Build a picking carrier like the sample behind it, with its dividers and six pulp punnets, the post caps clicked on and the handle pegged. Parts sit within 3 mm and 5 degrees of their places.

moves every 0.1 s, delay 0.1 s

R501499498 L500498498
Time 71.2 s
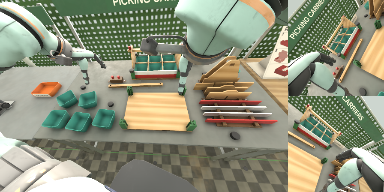C551 R527549305500600500537500593081t513490603i518589604m503590605e589500260 L451559328500600500463500407081t513510603i518411604m503410605e378540279 E522541

R500495498e498493497 L500495498
R500487497501500500500e495479490 L500487497501500500500e499486497
R500478496e493468485 L500478496e499475494
R500473496e493466485 L500473496e500468494
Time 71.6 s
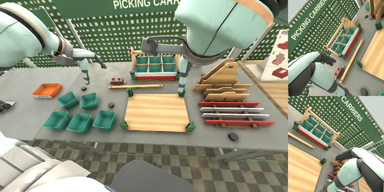C550 R527549307500600501537499593081t513490603i518589604m503590605e589496258 L452559330500600501463501407081t513510603i518411604m503410605e378539280 E522541

R501473498e493469487 L500473498e500467495
R501476500e493471489 L501476500e500468495
R502482501e494475492 L502481501e500471495
R502489502e495480496 L501488501e499475495
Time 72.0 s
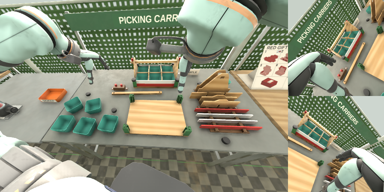C548 R530550313500600500537499593081t513490603i518589604m503590605e588494258 L455559337500600501463501407081t513510603i518411604m503410605e381536285 E522541

Re497490499 L501496500e500487498
R501500499500500500500 L501499499500500500500e500498500
hold
L501497499500500500500
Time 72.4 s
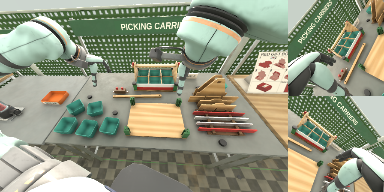C547 R531553315500600500537500593081t513490603i518589604m503590605e588495259 L456562338500600500463500407081t513510603i518411604m503410605e381536285 E522541

hold
hold
L501499498500501500500
L503501500499503500500
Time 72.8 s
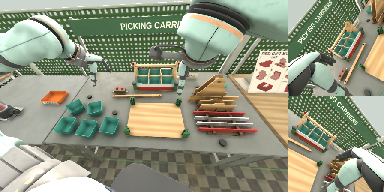C547 R531553315500600500537500593081t513490603i518589604m503590605e588495259 L456562338500600500462500407081t513510603i518411604m503410605e381536285 E522541

L506504502498504500500e503498505
L508507504498506500500e504499507
L509509506498508501500e504496507
L508510507498509501500e504496507
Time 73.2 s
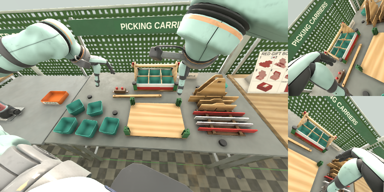C547 R531553315500600500537500593081t513490603i518589604m503590605e588495259 L459567341499600496452496412081t513510603i518411604m503410605e383534288 E522541

L507510508498509500500e504496506
R500498498 L506511509498509499500e505495506
L503511511499509499500e504494504
L500509512501508500500e503494503
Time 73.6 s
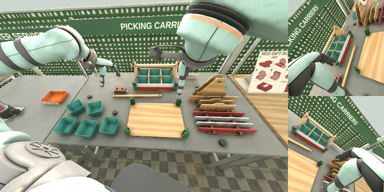C547 R531553315500600500537500593081t513490603i518589604m503590605e588495259 L461571345499600494441494419081t513510603i518411604m503410605e385532290 E522541

L497508513502506500500e503494502
L495508513502505499500e502493500
L493507512502504499500e502494500
L492504510503503499500e500496498
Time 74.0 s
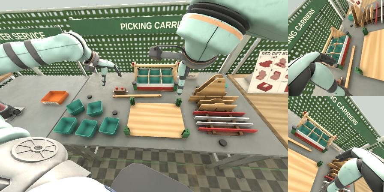C547 R531553315500600500537500593081t513490603i518589604m503590605e588495259 L459576352499600497435497424081t513510603i518411604m503410605e386528290 E522541

L493503508e500498499
L494503506502501500500
L497500504
L499499500
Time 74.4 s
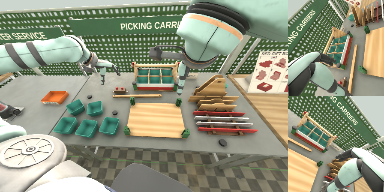C547 R531553315500600500537500593081t513490603i518589604m503590605e588495259 L456577356500600500433500426081t513510603i518411604m503410605e386528290 E522541

L500499498
hold
hold
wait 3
L501496498
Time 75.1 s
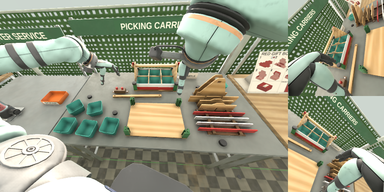C547 R531553315500600500537500593081t513490603i518589604m503590605e588495259 L456577356500600500433500426081t513510603i518411604m503410605e386527289 E522541

hold
hold
L501498498
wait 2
R500499498499500502500
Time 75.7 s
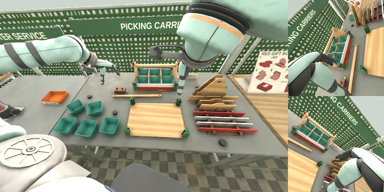C547 R531553315500600500537500593081t513490603i518589604m503590605e588495259 L456577355500600500433500426081t513510603i518411604m503410605e386527289 E522541

R499501497498501505500e503502500
R496503495496503510500
R493504492494505516500e510507501
R490505490492508521500e513508499
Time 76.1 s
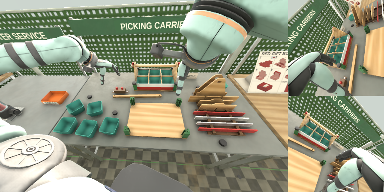C547 R529554313489599495540509591081t513490603i518589604m503590605e591496259 L456577355500600500433500426081t513510603i518411604m503410605e386527289 E522541

R487503488490511527500e516511499
R484499488487514533500e521515498
R482493488484517538500e523518497
R482486490481521542500e525520495
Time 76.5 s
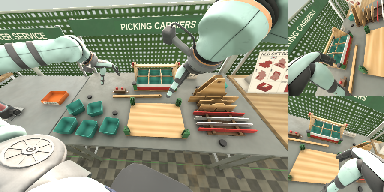C547 R520555309445583485544543579081t513490603i518589604m503590605e600502258 L456577355500600500433500426081t513510603i518411604m503410605e386527289 E522541

R484476494477525546500e527522493
R490466499473529550500e529525490
R500458507469532553500e529526487
R514452517466535555500e529528484
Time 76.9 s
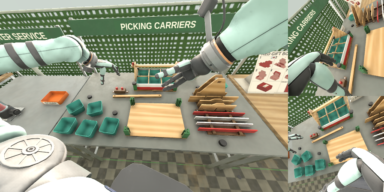C547 R513541308402520499519591537081t513490603i518589604m503590605e612512253 L456577355500600500433500426081t513510603i518411604m503410605e386527289 E522541

R530451526462537557500e528528481
R547457532459538558500e526526477
R564466537456538560500e524526475
R579479537456538561500
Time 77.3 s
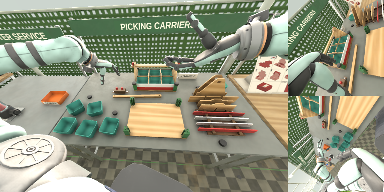C547 R529519323432460561443582490081t513490603i518589604m503590605e623523243 L456577355500600500433500426081t513510603i518411604m503410605e386527289 E522541

R591495532457538561500
R597512524458537561500
R597528512460537559500
R591540500463537557500
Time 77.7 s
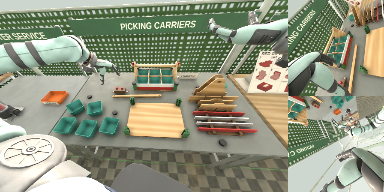C547 R572522338510491599401498510081t513490603i518589604m503590605e630530229 L456577355500600500433500426081t513510603i518411604m503410605e385527289 E522541

R582548487466537555500e508513470
R572552476469536550500e506511470
R560552468471535545500e503506474
R547549463474534540500e501500476
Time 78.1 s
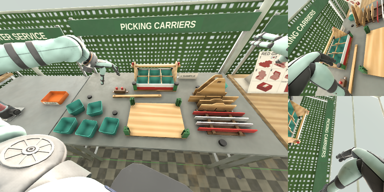C547 R607546331538561569447453571081t513490603i518589604m503590605e633534215 L456577355500600500433500426081t513510603i518411604m503410605e385527289 E522541

R536544459477532535500e500499477
R526537459480529529500e499499482
R518531461482525524500e499500485
R513524465484521520500
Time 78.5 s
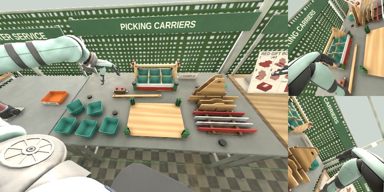C547 R621566312521594528508469595081t513490603i518589604m503590605e632534206 L456577355500600500433500426081t513510603i518411604m503410605e385527290 E522541

R509518471487517515500
R505512478491513511500
R502507485494509507500
R501502492496504503500
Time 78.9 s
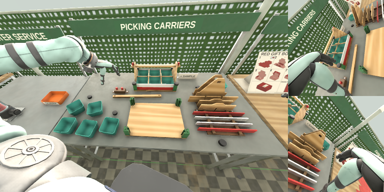C547 R624574301504600509535490593081t513490603i518589604m503590605e631532202 L456577356500600500433500426081t513510603i518411604m503410605e385528290 E522541

R500499497
hold
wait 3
R500498498
hold
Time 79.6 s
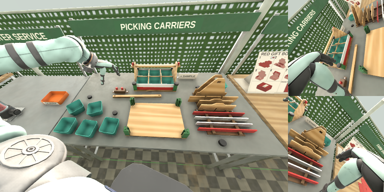C547 R625575299503600506537493593081t513490603i518589604m503590605e631532202 L456577356500600500433500426081t513510603i518411604m503410605e385527290 E522541

R499498498
hold
hold
R500498499
B498496507
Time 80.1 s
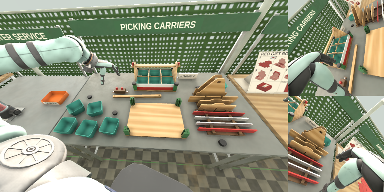C547 R624575299503600506537493593081t513490603i518589604m503590605e631532202 L456577356500600500433500426081t513510603i518411604m503410605e385527290 E522541

B495488522
B493479539
B490472552
B488467560
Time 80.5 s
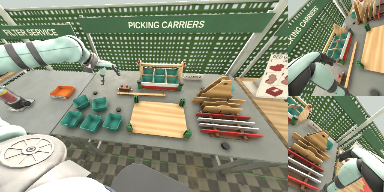C547 R625574298503600506537493593081t513490603i518589604m503590605e632532200 L456577355500600500433500426081t513510603i518411604m503410605e386527289 E522541

B488465562
B489467559
B491473551
B493480537
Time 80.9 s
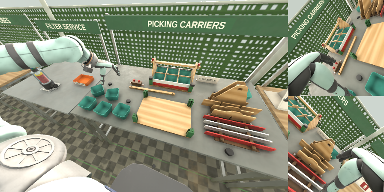C547 R624575300502600506537493593081t513490603i518589604m503590605e631532203 L456577356500600500433500426081t513510603i518411604m503410605e385528291 E522541

B496489521
hold
hold
hold
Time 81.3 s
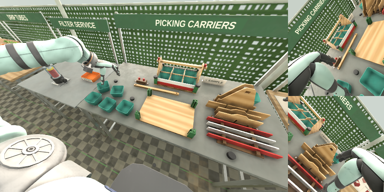C547 R624575299503600506537493593081t513490603i518589604m503590605e631532202 L456577356500600500433500426081t513510603i518411604m503410605e385528290 E522541

hold
hold
hold
hold
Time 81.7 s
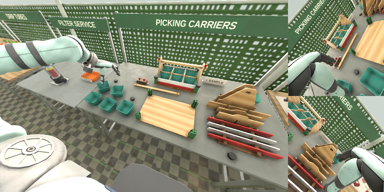C547 R624575299503600506537493593081t513490603i518589604m503590605e631532202 L456577356500600500433500426081t513510603i518411604m503410605e385527290 E522541

hold
hold
E491500
E468501
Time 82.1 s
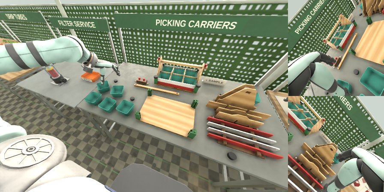C547 R624574300503600506536493593081t513490603i518589604m503590605e632532203 L455577355500600500434500425081t513510603i518411604m503410605e385527289 E522541

E440502
E422503
E424503
E447502
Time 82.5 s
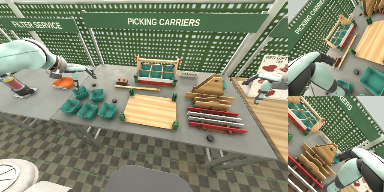C548 R600574332501600507509493599081t513490603i518589604m503590605e634531240 L422576337500600500458500409081t513510603i518411604m503410605e373527253 E505542

hold
hold
hold
hold
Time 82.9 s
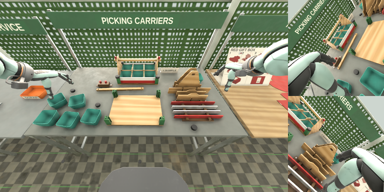C548 R590574340500600507499493600081t513490603i518589604m503590605e633531253 L412576329500600500466500406081t513510603i518411604m503410605e372527241 E500542

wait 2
R500502498t500502501i500498501m500498500
R500506497t500507501i500493501m500492500
R500508497t500511501i500489501m500488500
R499509497t500513500i500488500m500488500
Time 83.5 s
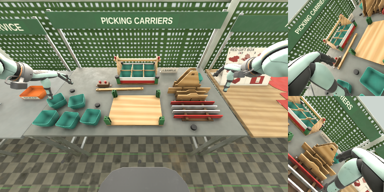C548 R590576340500600507499493600078t513494604i518584606m503585605e633532253 L412576329500600500466500406081t513510603i518411604m503410605e372527241 E500542

R499515496t500512500i500489500m500488500
R499520495t500512500i500489500m500488500
R499522494t500514500i500488500m500488500
R498523494t500513500i500489500m500488500
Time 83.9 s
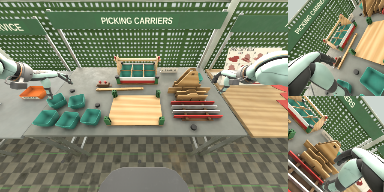C548 R589584339500600507499493600048t513509605i518569606m503570605e634533252 L412576329500600500467500406081t513510603i518411604m503410605e372527241 E500542

R499524494t500511500i500488500m500488500
R499524494t500510500i500489500m500489500
R498524494t500503500i500494500m500495500
R499524494t500504500i500496500m500496500
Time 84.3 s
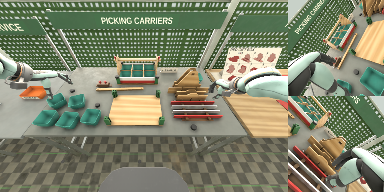C548 R588595336500600507499493600021t513522605i518556606m503556605e634537253 L412576329500600500467500406081t513510603i518411604m503410605e372527241 E500542

R499524494t500502499i500497499m500498499
R499524494t501512496i500491497m500495498
R498524494t500501500i500499500m500499500
R498524494t501507498i500496499m500498499
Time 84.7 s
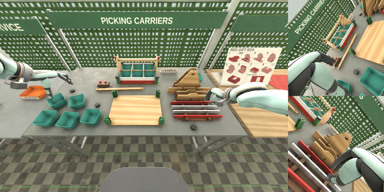C548 R588607334500600507499493600009t513529603i518549604m504552604e635542254 L412576329500600500466500406081t513510603i518411604m503410605e372527241 E500542

R499524495t501512497i499493498m500496499
R499525495t500497501i500503501m500501501
R499525495t499493502
R500523496
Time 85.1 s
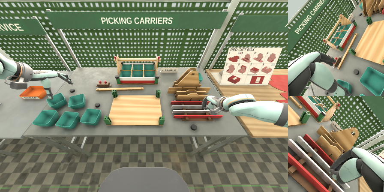C548 R587619332500600507499493600004t514532603i517548604m503551605e635549256 L412576329500600500466500406081t513510603i518411604m503410605e372527241 E500542

R500520497
R500516498m500501500
R500514499
R500514498e498508505
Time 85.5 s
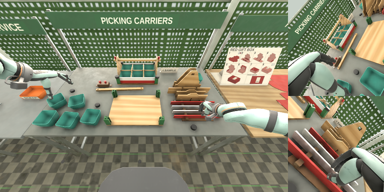C548 R587628332500600507499493600014t513526604i518553606m503553605e634554257 L412576329500600500466500406081t513510603i518411604m503410605e372527241 E500542

R500511498
R500507499
R500506499
R500506499
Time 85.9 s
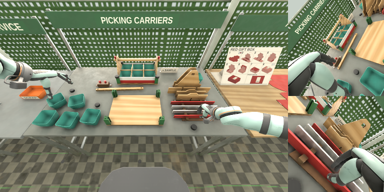C548 R587633331500600507499493600015t513526604i518553606m503553605e634556257 L412576328500600500466500406081t513510603i518411604m503410605e372527241 E500542

R500505499
R500504500
R500504500
R500504499
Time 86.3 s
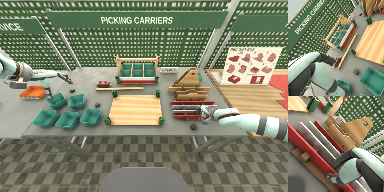C548 R587635331500600507499493600015t513526604i518553606m503553605e634558258 L412576328500600500467500406081t513510603i518411604m503410605e372527241 E500542

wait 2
R500499499
hold
Rt500502500i500497500m500497500
Rt500504500i500494500m500495500
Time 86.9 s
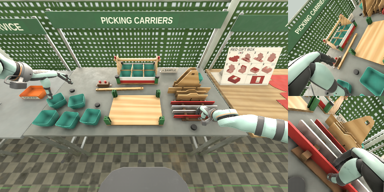C548 R587637331500600507499493600014t513526604i518552606m503553605e634559258 L412576328500600500467500406081t513510603i518411604m503410605e372527241 E500542

Rm500495500
Rt500504501i500494500m500494500
Rt500504501i500498500m500494500
Rt500504500i500499499m500499499
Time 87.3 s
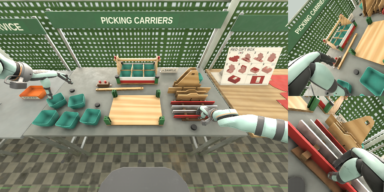C548 R587637331500600507499493600004t513530605i518547606m503547606e634559258 L412576328500600500466500406081t513510603i518411604m503410605e372527241 E500542

Rt500507499
Rt500505498i500494498m500497498
Rt501508497i499491498m500494498
Rt501511496i499489497m500492498
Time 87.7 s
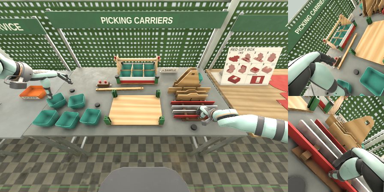C548 R587637331500600507499493600002t513532605i518547606m503547606e634559258 L412576328500600500467500406081t513510603i518411604m503410605e372527241 E500542

hold
Rt502511496m501494498
Ri500494498
hold
hold
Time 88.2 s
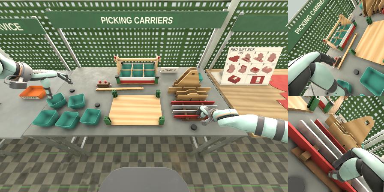C548 R587637331500600507499493600001t513532605i518546606m504546606e634559258 L412576328500600500466500406081t513510603i518411604m503410605e372527241 E500542

Rt501511496m500495498
hold
hold
hold
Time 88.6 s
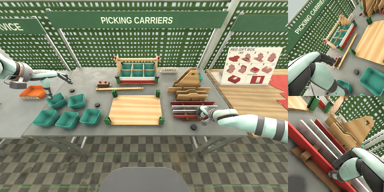C548 R587637331500600507499493600001t513532605i519546606m503546606e634559258 L412576328500600500466500406081t513510603i518411604m503410605e372527241 E500542

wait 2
R500491498
R500483498
R500476499
R499471499
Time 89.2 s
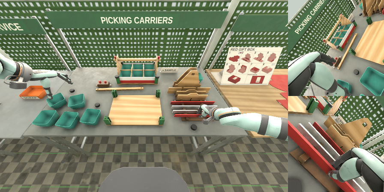C548 R587631331500600507499493600001t513532605i519546606m503546606e634555257 L412576328500600500466500406081t513510603i518411604m503410605e372527241 E500542

R496466499
R491464499
R476474497
R461486495
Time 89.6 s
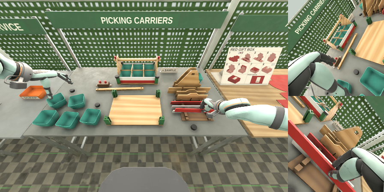C548 R581617331500600507499493600001t513532605i519546606m503546606e634549258 L412576329500600500467500406081t513510603i518411604m503410605e372527241 E500542

R452491495
R448492495500499499500e483523536
R447493495e478522540
R447493494
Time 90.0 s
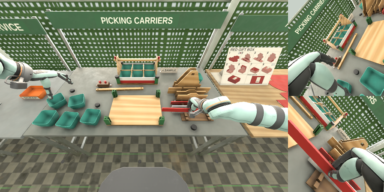C548 R556614328501600507498493600001t513532605i519546606m503546606e627559273 L412576329500600500467500406081t513510603i518411604m503410605e372527241 E500542

R447493494500499500500
R447492494
R448492494
R448493494500499499500
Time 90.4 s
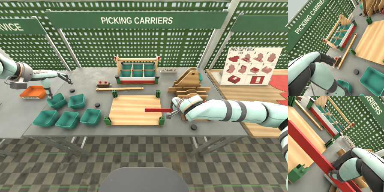C548 R535612326501600507498493600001t513532605i519546606m503546606e610568290 L412576328500600500467500406081t513510603i518411604m503410605e372527241 E500542

R448493494
R448492494
R448492494500499500500
R449493494
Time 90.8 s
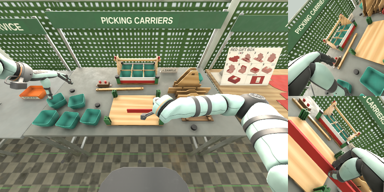C548 R512609324502600507496493600001t513532605i519546606m503546606e586570304 L412576328500600500467500406081t513510603i518411604m503410605e372527241 E500542

R450493494501499500500
R453494495
R464503495
R477512496
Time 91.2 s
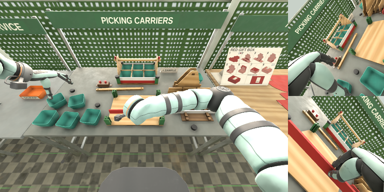C548 R492609322503600507496493600001t513532605i519546606m503546606e565569308 L412576328500600500467500406081t513510603i518411604m503410605e373527241 E500542

R490516498500499501500
R499516499
R502509499
hold
